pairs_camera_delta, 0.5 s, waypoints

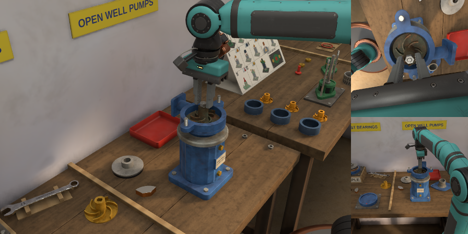R 75 -42 965, 0 85 53, -81 -31 51, 26. Camera 1480, -1 -85 -53

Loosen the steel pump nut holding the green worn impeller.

position x=+0 y=+0 z=+0 rotation rx=+0.3 ry=+27.4 rz=+17.0 grip=-26
